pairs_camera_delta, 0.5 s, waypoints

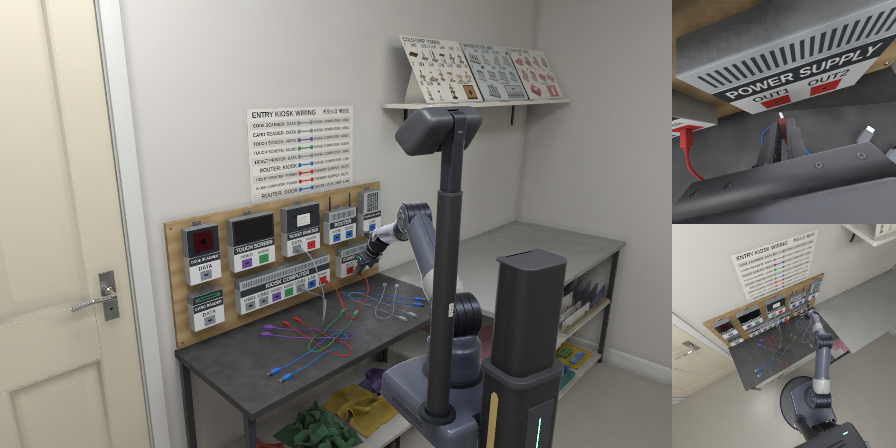R 91 194 2001, -41 67 62, 72 -18 67, 11. Base. Camera 820, 0 -96 -27

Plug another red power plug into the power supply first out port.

position x=-1 y=+0 z=+0 rotation rx=+0.0 ry=-0.1 rz=-0.1 grip=-11 | base forward=+0 left=+0 turn_left=+0.0
